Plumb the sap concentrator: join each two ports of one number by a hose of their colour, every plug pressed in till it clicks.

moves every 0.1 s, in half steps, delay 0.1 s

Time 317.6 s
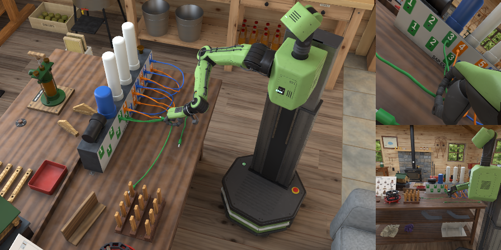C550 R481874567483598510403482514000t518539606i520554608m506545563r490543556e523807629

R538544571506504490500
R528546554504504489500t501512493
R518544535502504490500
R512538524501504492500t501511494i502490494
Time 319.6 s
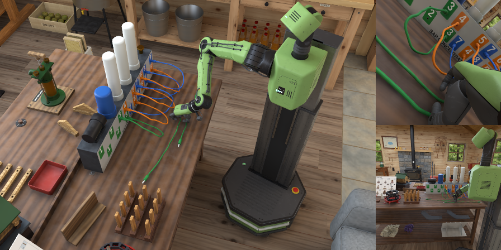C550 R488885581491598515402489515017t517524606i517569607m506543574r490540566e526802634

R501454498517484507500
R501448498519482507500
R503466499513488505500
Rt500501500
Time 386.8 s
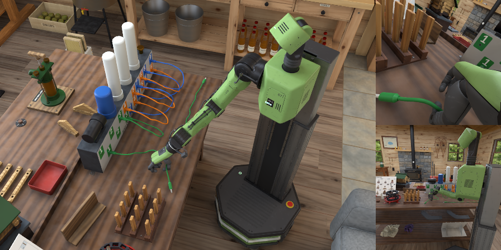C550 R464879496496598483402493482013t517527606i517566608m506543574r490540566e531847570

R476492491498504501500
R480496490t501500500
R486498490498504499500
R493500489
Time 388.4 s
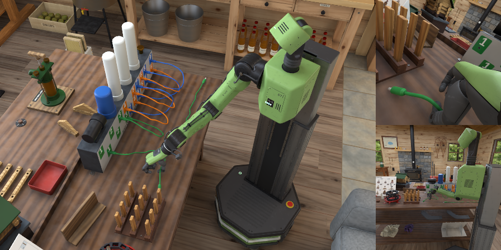C550 R460878493496598481401493485013t517528607i517566608m506543574r490540566e529846566

R499480498498498506500
R495470494496496507500
R493468489496498507500
R492468485496498507500
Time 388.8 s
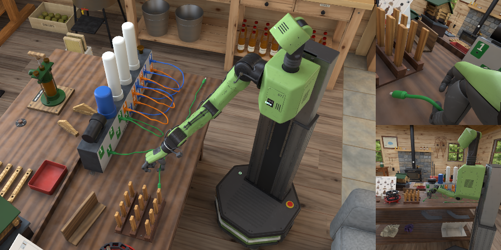C550 R459873492492597479402488483013t517527607i517566608m506543574r490540566e528845567

R493470481494498505500t500500499
R492476479494498505500
R492482479495498503500
R493490481496500501500t501499500
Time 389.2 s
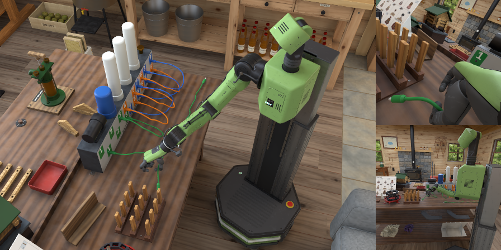C550 R457868488489596475403485482013t517527606i517566608m506543574r490540566e526845564

R496496484
R498498491498500499500
hold
Rt500501500
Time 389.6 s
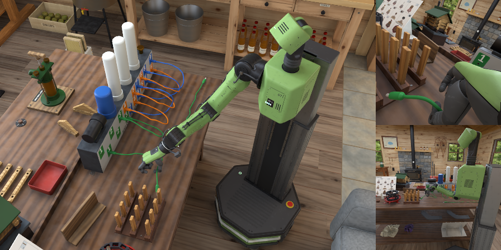C550 R456868485489596474403485483014t518526606i517566608m506543574r490540566e526845562

hold
R501500498
hold
hold
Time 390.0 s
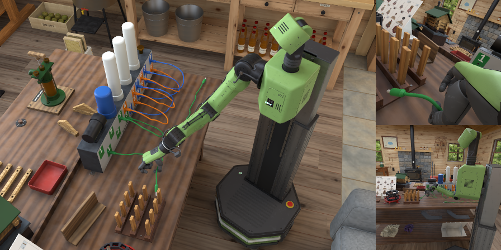C550 R456868485490596474403485483013t518527607i517566608m506543574r490540566e526845562

Rt499500500
hold
hold
hold
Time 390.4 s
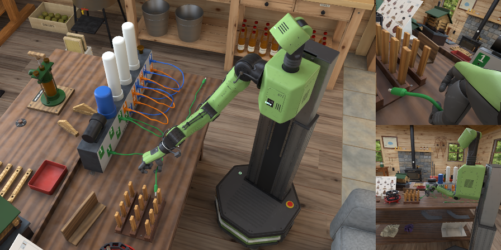C550 R456868485490596474403485483013t517527607i517566608m506543574r490540566e526845562

Rt500501499
hold
hold
hold
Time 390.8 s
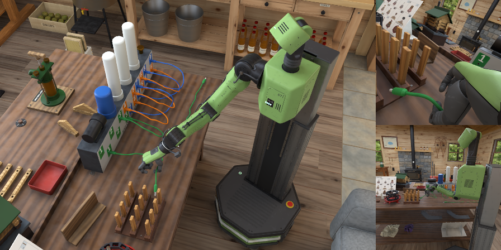C550 R456868485490596474403485483012t517528606i517566608m506543574r490540566e526845562

hold
R501514498501500496500
R502530494502500494500t500499500
R500540492502502492500
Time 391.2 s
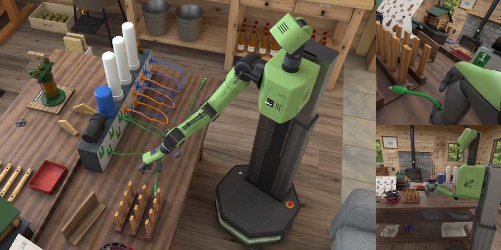C550 R456869485491596474402486483012t517528606i517566608m506543574r490540566e526845562

R500540492503502490500t500499501
R502536494505502491500
R503534497504500493500
R504532499504500495500
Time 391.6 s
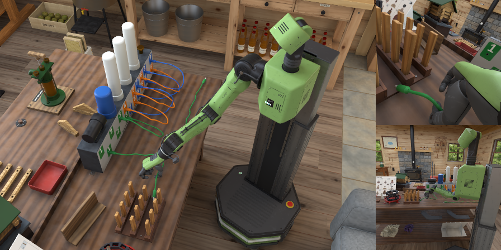C550 R457877484496597477402493484013t517527607i517566608m506543574r490540566e527846558

R506532502504500495500
R506530502504500493500
R506528502504500495500
R506524502504500495500
